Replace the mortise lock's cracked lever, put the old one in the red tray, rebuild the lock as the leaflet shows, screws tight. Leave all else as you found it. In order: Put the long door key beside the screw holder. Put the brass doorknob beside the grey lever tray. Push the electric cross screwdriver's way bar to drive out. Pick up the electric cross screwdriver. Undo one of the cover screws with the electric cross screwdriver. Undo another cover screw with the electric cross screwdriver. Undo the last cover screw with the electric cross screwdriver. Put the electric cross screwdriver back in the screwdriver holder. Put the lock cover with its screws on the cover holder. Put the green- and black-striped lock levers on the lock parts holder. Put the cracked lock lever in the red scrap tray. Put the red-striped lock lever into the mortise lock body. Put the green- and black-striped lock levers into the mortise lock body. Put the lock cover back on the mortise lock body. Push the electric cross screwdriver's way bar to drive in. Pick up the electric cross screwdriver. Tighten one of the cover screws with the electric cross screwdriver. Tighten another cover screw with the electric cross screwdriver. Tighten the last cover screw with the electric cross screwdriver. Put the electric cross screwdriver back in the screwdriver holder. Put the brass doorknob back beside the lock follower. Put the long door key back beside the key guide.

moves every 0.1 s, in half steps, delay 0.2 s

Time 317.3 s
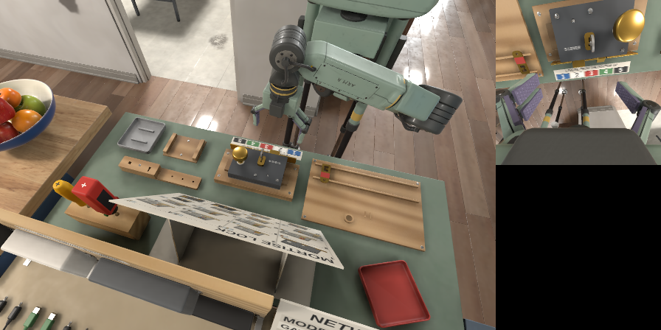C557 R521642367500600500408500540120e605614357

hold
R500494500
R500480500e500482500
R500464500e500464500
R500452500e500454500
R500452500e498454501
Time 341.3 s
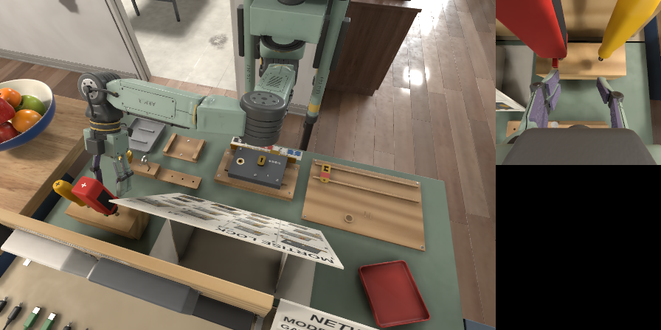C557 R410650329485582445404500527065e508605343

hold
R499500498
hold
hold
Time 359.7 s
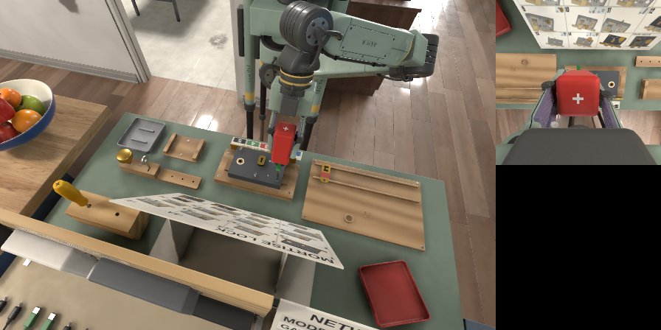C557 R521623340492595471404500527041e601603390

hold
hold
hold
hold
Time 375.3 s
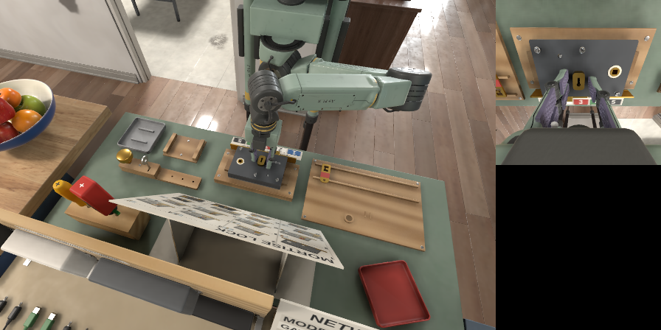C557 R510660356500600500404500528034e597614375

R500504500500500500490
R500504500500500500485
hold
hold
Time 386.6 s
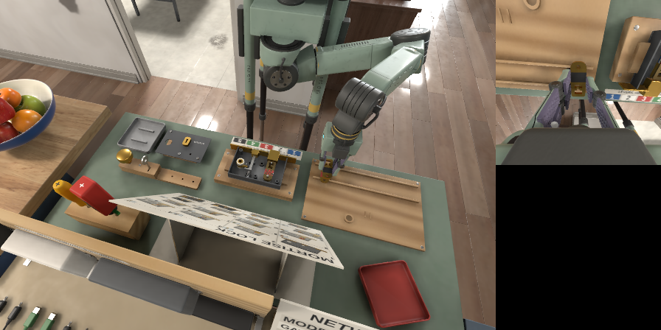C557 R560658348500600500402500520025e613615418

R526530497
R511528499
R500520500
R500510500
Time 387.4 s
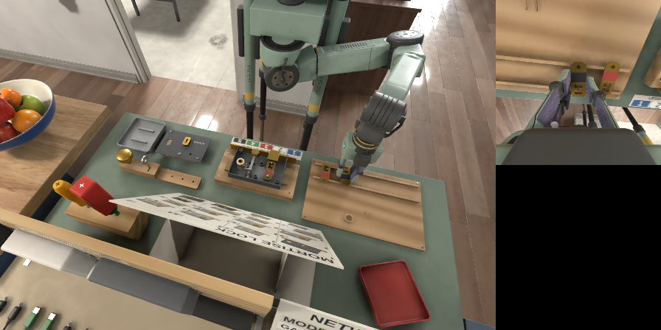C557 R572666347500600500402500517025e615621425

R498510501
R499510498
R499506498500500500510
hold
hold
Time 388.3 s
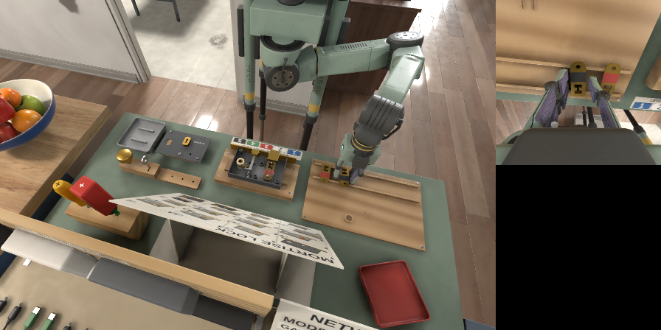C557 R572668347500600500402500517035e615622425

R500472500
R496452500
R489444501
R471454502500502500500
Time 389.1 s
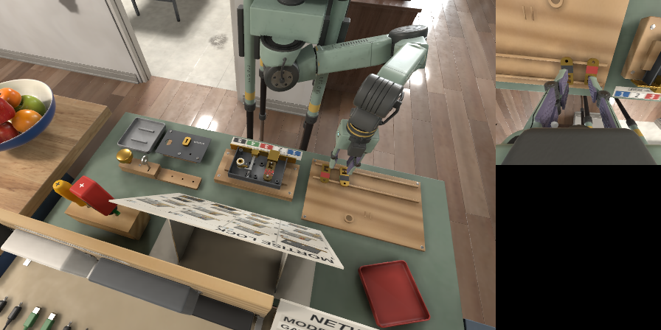C557 R563655347500600500402500518035e613615421

R403500505501504502500
R402500504501504502500
R402498504500506500500e469464430
R404498504e463462433
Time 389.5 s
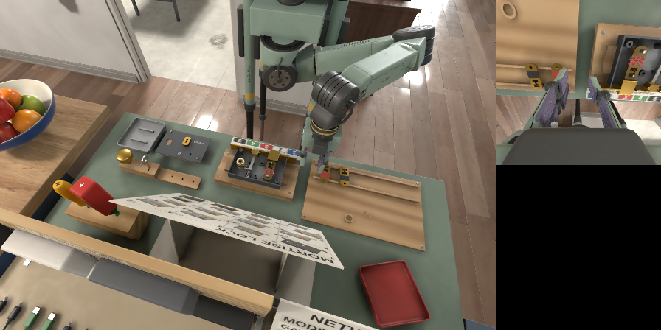C557 R539655349501600500403501523035e608606405

R410498506499504503500e465486428
R425502505e471512427
R446506502501504502500e478512444
R468512499e486506467
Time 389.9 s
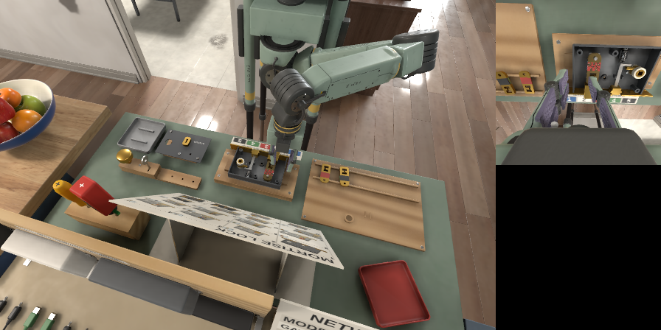C557 R522654350501600500403501526035e602601393

R486516499
R496514500
R498508501
hold
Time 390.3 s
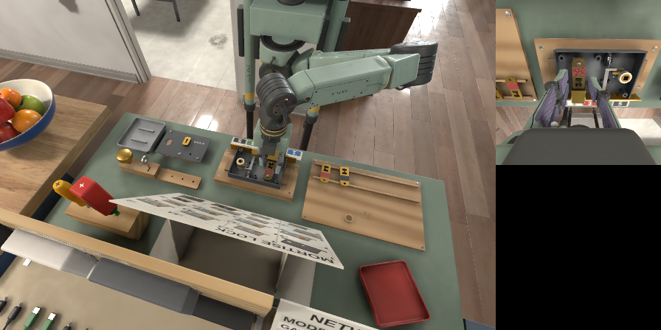C557 R516657350500600500404500527035e598603384

hold
R500512500500500500497
R500522500
R500524500
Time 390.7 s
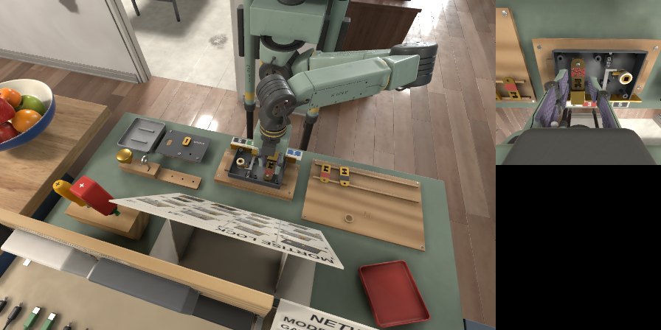C557 R515658350500600500404500527035e599603384

R502520499
R500512500
R500506500
R500504500
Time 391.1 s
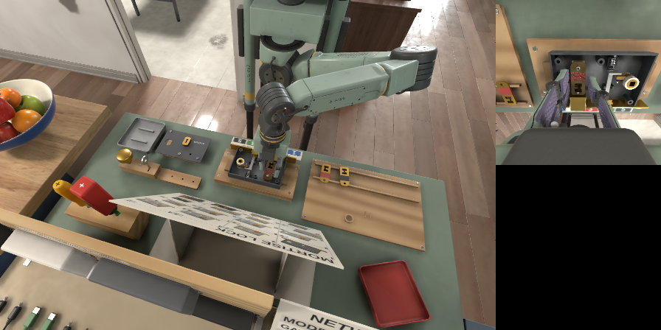C557 R516663350500600500404500527032e599605383

hold
hold
R500498500498500501486
hold
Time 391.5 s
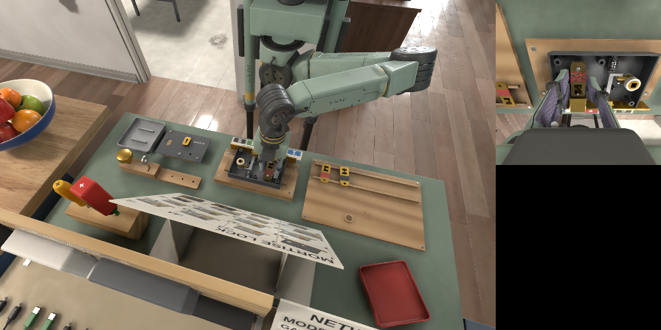C557 R516663350500600500404500527032e599606383

R500500500500500500500
hold
hold
hold
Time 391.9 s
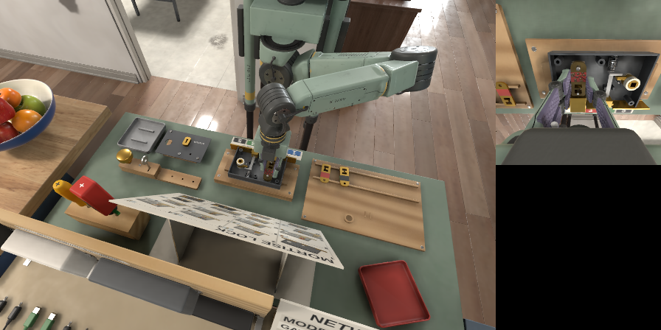C557 R516663350500600500404500527025e599606384

hold
R500500500500500500490
hold
hold
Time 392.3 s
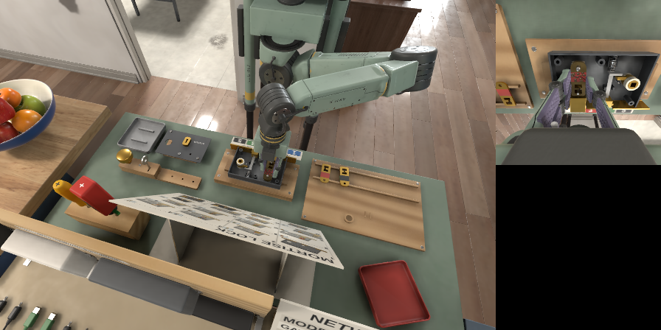C557 R516663350500600500404500527025e599606384

hold
hold
R500492500
R500480500
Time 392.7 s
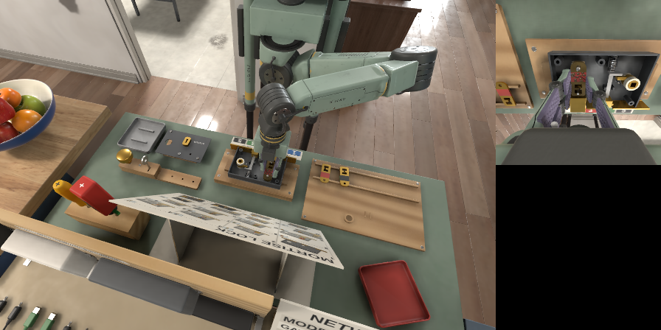C557 R516663350500600500404500527025e599606384

R500470500
R503466496500498500500
R514470483500494500500
R527478469500490500500
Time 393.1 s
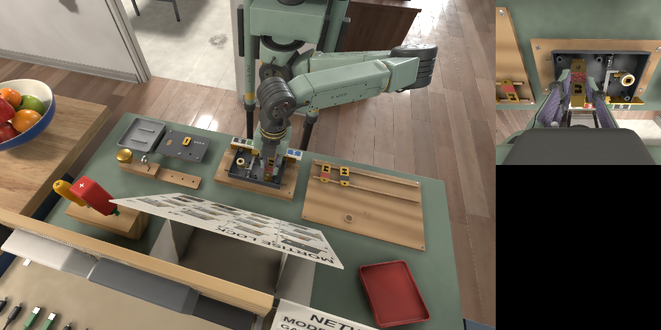C557 R516658349500600500404500526025e599604384

R544490446500482500500
R557500430500474500500e508502514
R566504421500470500500e506502511
R567504418499470498500e502502504
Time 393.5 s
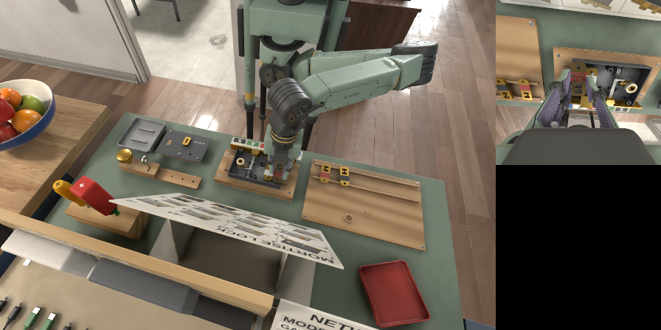C557 R523655341499600500401499517025e600604386

R570506416499470498500e501504497
R568506417499470498500
R570504416497470499500
R567504418497472499500
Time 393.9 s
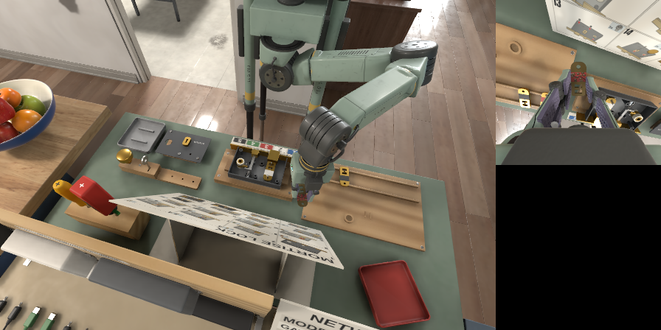C557 R538656323499600501400500494025e601605387

R569504414499470498500
R569506414499470498500
R568506415497470499500
R568504415497470499500
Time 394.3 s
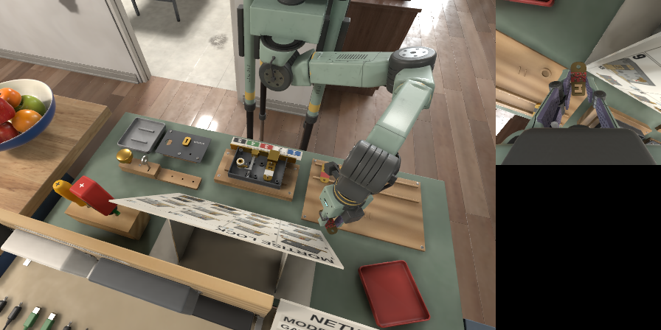C557 R552657305499600501404500472025e599607382

R568504415498470496500
R567504418498470496500
R565504419497470499500
R563506420497472499500
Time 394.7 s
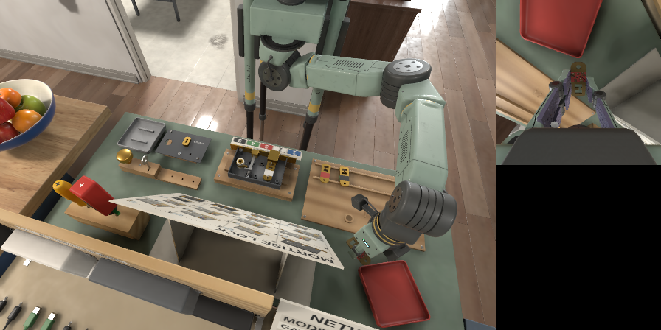C557 R569658285499600501414500449025e592610371

R550514434496478497500
R536524453498484496500
R520528473498490496500
R508530486
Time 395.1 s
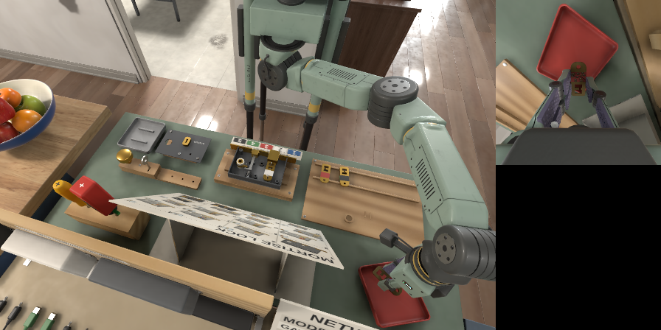C557 R581661271499600501424500435025e583613360

R502522495
R500512500
hold
hold
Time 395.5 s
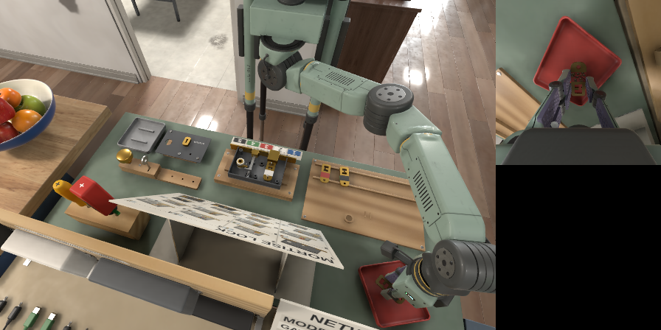C557 R582665270500600500425500434025e582616359

hold
R499508503
R498518505
R500524504
R501522502
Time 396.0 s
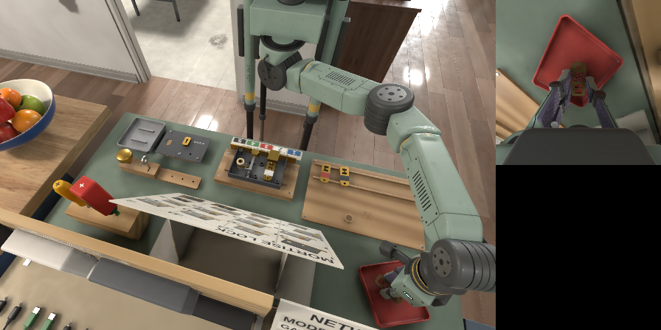C557 R582667270500600500425500434025e584617360

R500516500
R500508500500500500511
hold
hold
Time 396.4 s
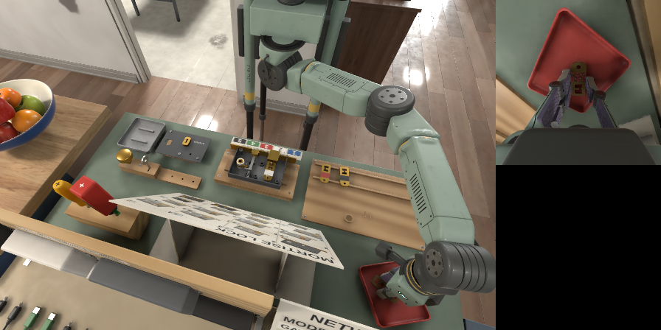C557 R582671271500600500425500434025e585618360

hold
hold
hold
R500486500
R500470500500500500504
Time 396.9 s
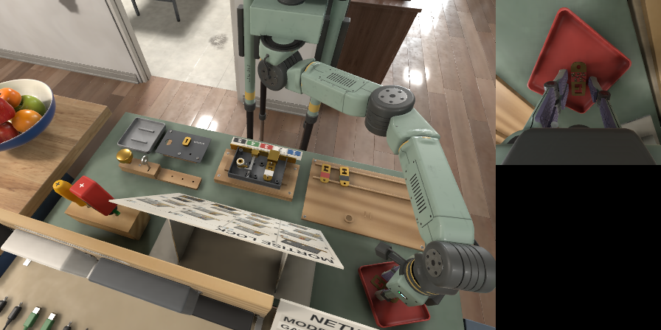C557 R582671271500600500425500434036e585618360

R498460508500502500500
R494462522500508500500
R488472545500516500500
R480486568501524502500
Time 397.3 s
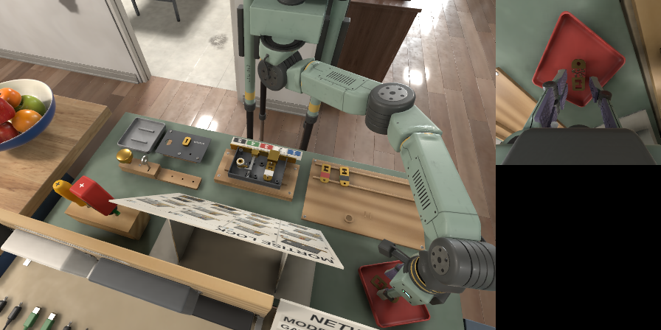C557 R581666271500600500425500434040e584616361

R477496583501530502500
R474496594501534502500
R472496599501536502500
R471496598503536501500e540484576
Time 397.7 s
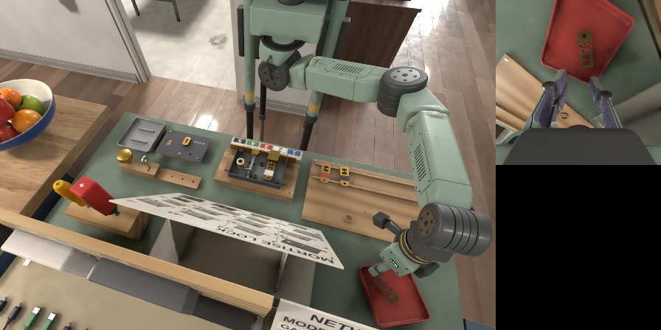C557 R577662287500600499413500451040e597612377

R470498599503536501500e535490572
R471498598503534501500e531498570
R471496600503536501500
R471496598504536503500
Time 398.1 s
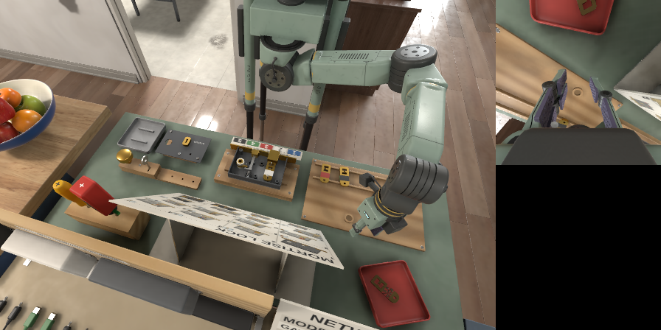C557 R570661308501600499403500475040e606609394

R471496598502534504500
R471498598501534502500
R472498595503534501500
R474498590503534501500
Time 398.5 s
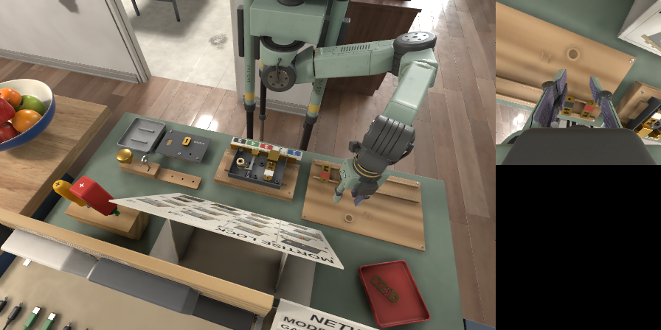C557 R565660327500600499400500498040e610610405

R478500576503528501500
R483504557503520501500e506506536
R490512533503512501500
R496518514501506502500
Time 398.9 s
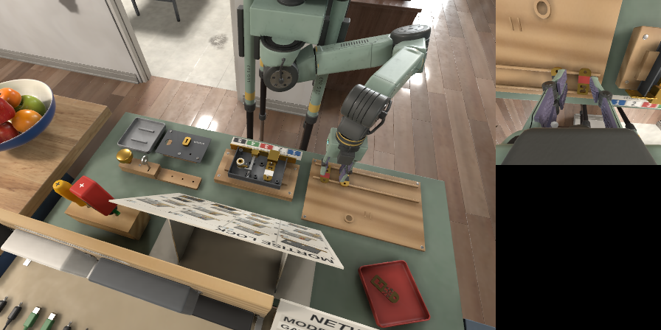C557 R560660346501600499402501521040e613613418

R497516504
R498508501
R500504500
hold
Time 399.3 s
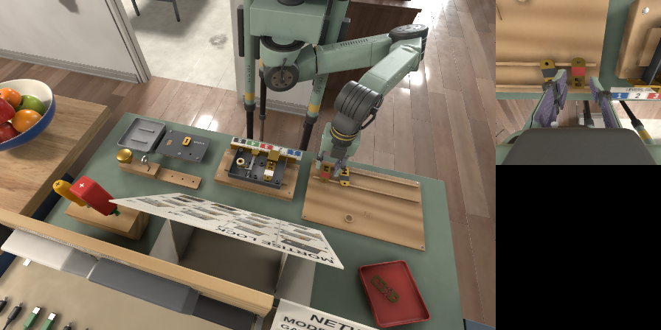C557 R558663350500600499404500527040e613614421

hold
hold
R500510500502500499493
R500520500
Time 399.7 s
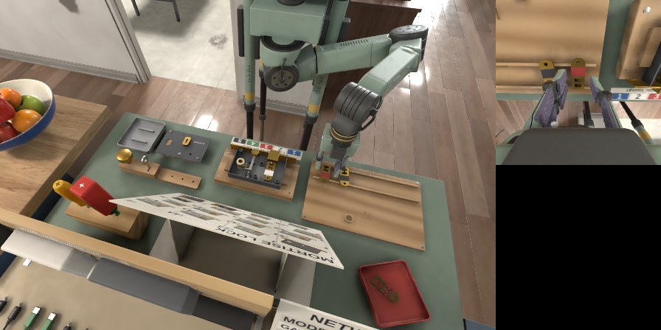C557 R558663350500600499404500527040e613615421

R499522498
R499518498
R502514499
hold
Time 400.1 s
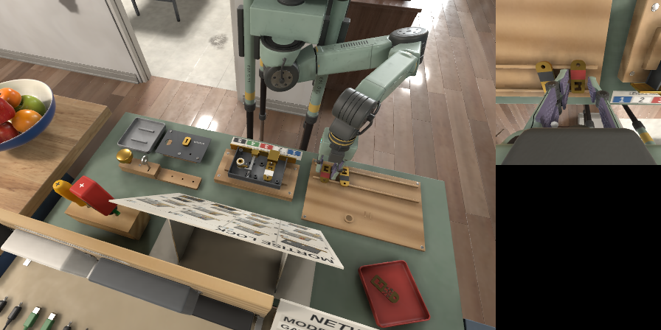C557 R558667350500600500404500527033e614616420

R500504500
hold
R500504500501500502485
hold
hold
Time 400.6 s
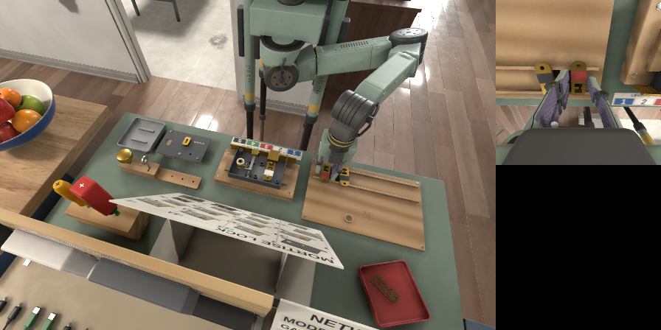C557 R558668350501600500404501527033e614617420

hold
hold
hold
hold
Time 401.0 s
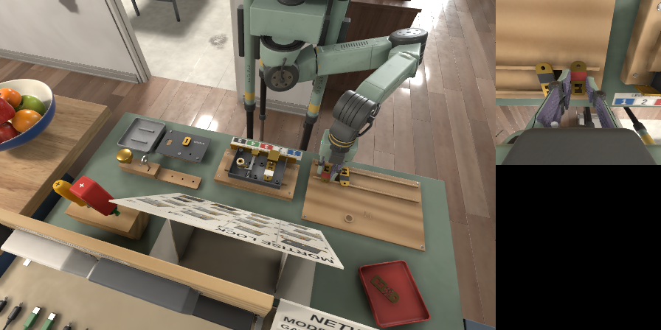C557 R559668350500600500404500527025e614617421

R498504501500502500490
hold
hold
hold
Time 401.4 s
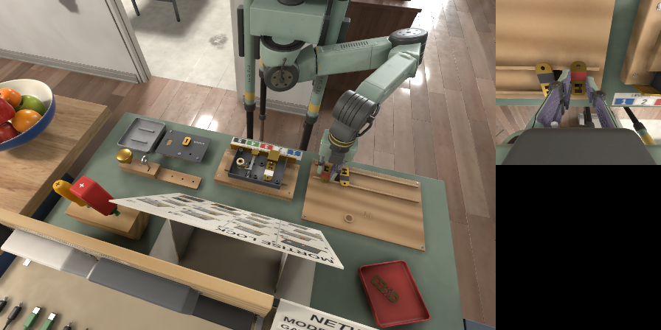C557 R558668350500600500404501527025e614617421

hold
R498492501
R498478501
R498456501
R493442499
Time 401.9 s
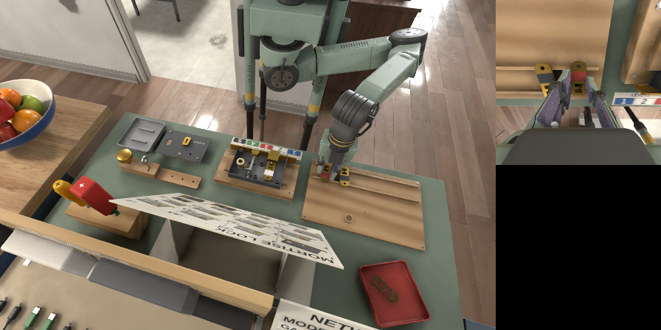C557 R558668350500600500404500528025e614617421

R477452499
R459468500e488468474
R434482500e484464459
R415494499e480466443
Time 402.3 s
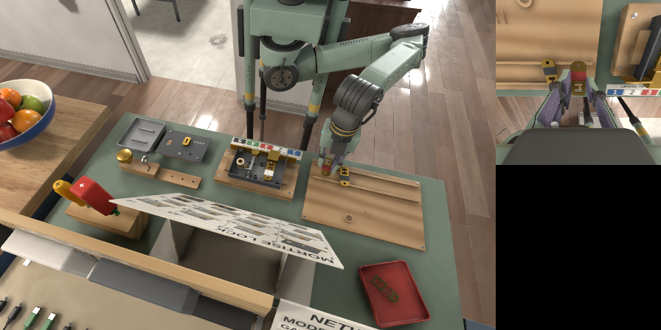C557 R556658350500600500404500528025e613612419

R406500499e475466434
R402500501e470472425
R402500501e471498409
R409502500e467502411
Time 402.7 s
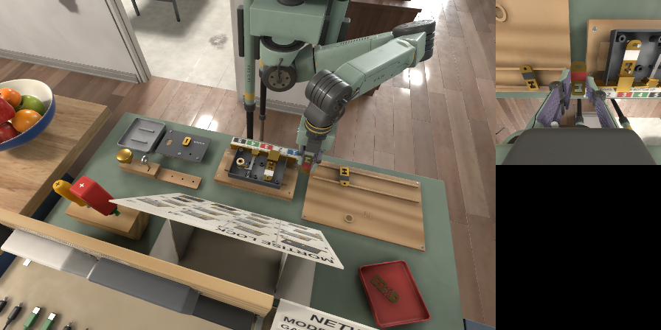C557 R537655350501600500404501528025e606602403

R424504498e469494430
R445504500501498502500e476502447
R468510499e490522460
R487518501e498528476
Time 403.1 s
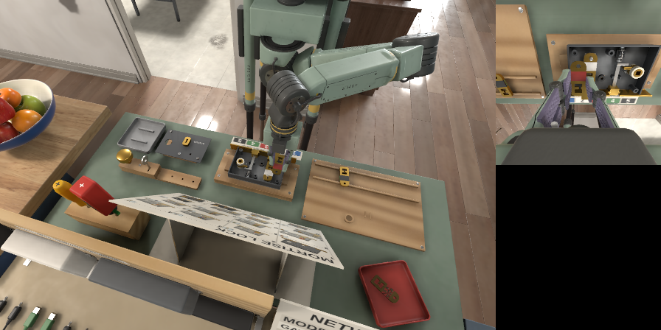C557 R520656350501600500404501528025e601602389

R496516500e503520489
R500508500
hold
hold
